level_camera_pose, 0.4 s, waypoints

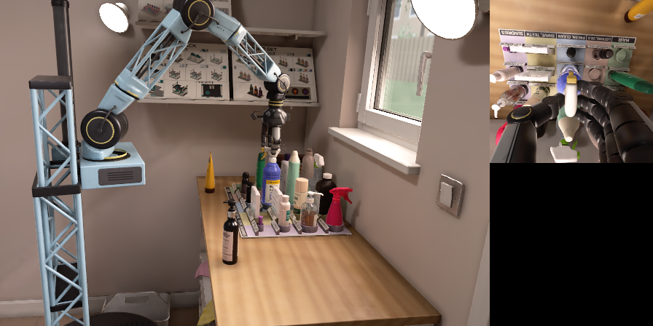R 133 370 1668, -1 100 3, -16 -3 99, 17, tips 0 -21 175, 30 15 178, 0 19 178, -30 16 178. Camera 644, 1 25 97, 100 -4 0
R533592667499600503484497599017t500500500i500500500m500500500r500500500

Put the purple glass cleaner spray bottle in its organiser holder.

R533597667499600503484497599002t500518492i500490496m500489496r500489496
